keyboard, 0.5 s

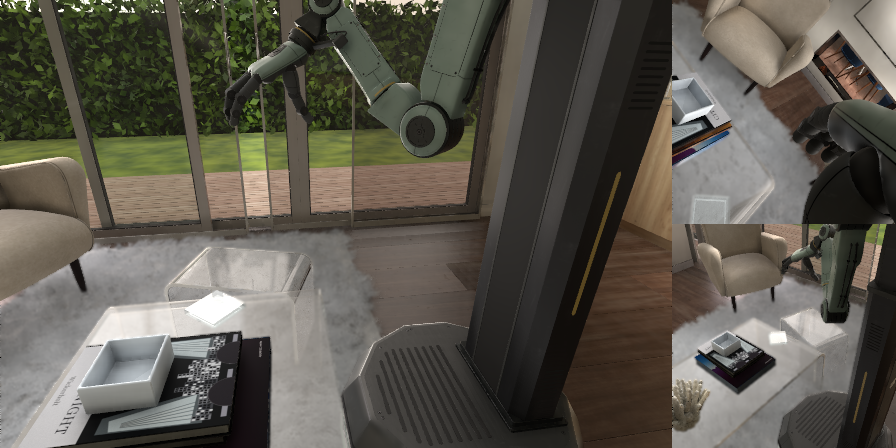R -141 116 840, -10 99 9, -90 -5 -44, 115, tips 19 -30 138, 27 141 139, 5 141 140, -16 141 137. Camera 1003, 0 40 92, 100 1 0

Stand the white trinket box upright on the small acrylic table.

> a67 f7 s109 i5 q27 j7 thumb 0 -2 -2 index 0 -3 3 middle 0 -2 2 ring 0 -2 1
